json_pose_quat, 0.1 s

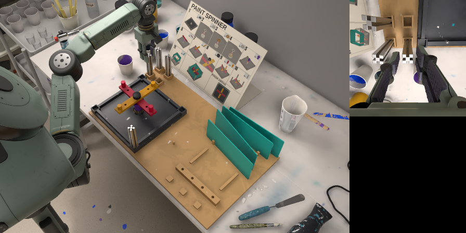R 757 319 144, 0 0 -100, -100 -6 0, 33. Camera 146 -634 1195, 37 48 -80, 78 -62 -1
{"arm": {"position": [0.757, 0.319, 0.144], "rotation": [0.001, -0.729, 0.685, 0.000], "gripper": 0.033}}

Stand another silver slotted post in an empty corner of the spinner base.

{"arm": {"position": [0.757, 0.319, 0.127], "rotation": [0.001, -0.726, 0.688, 0.000]}}
